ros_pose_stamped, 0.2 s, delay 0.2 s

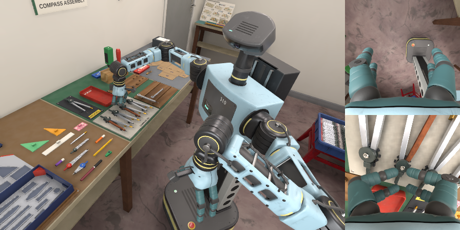R 424 -426 21, 0 0 -100, 50 87 0, 12, tips 19 -14 109, 19 14 109, -19 14 109, -19 -14 109. L 369 289 224, 1 0 -100, 0 -100 0, 112, tips 19 66 131, 19 -66 131, -19 -66 131, -19 66 131. Base. Camera 597 520 731, -37 -69 -62, -91 39 11
right_pose: {position: {x: 0.4244, y: -0.4261, z: 0.0208}, orientation: {x: 0.258, y: 0.966, z: 0.001, w: 0.000}}
right_gripper: {position: 0.0125}
right_thumb: {thumb_x: 0.0186, thumb_y: -0.0144, thumb_z: 0.1093}
right_index: {index_x: 0.0186, index_y: 0.0143, index_z: 0.1090}
right_middle: {middle_x: -0.0186, middle_y: 0.0143, middle_z: 0.1089}
right_ring: {ring_x: -0.0186, ring_y: -0.0139, ring_z: 0.1090}
left_pose: {position: {x: 0.3690, y: 0.2894, z: 0.2244}, orientation: {x: 1.000, y: -0.001, z: 0.003, w: 0.000}}
left_gripper: {position: 0.1117}
left_thumb: {thumb_x: 0.0186, thumb_y: 0.0661, thumb_z: 0.1311}
left_index: {index_x: 0.0186, index_y: -0.0664, index_z: 0.1310}
left_middle: {middle_x: -0.0186, middle_y: -0.0661, middle_z: 0.1310}
left_ring: {ring_x: -0.0186, ring_y: 0.0661, ring_z: 0.1310}
base: {forward: 0.0000, left: 0.0000, turn_left: 0.000}

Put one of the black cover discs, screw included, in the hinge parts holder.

right_pose: {position: {x: 0.4241, y: -0.4257, z: 0.0148}, orientation: {x: 0.258, y: 0.966, z: 0.001, w: 0.001}}
right_gripper: {position: 0.0123}
right_thumb: {thumb_x: 0.0186, thumb_y: -0.0143, thumb_z: 0.1099}
right_index: {index_x: 0.0186, index_y: 0.0142, index_z: 0.1091}
right_middle: {middle_x: -0.0186, middle_y: 0.0145, middle_z: 0.1091}
right_ring: {ring_x: -0.0186, ring_y: -0.0141, ring_z: 0.1092}
left_pose: {position: {x: 0.3690, y: 0.2894, z: 0.2242}, orientation: {x: 1.000, y: -0.001, z: 0.003, w: 0.000}}
left_index: {index_x: 0.0186, index_y: -0.0661, index_z: 0.1310}
base: {forward: 0.0000, left: -0.0001, turn_left: 0.000}
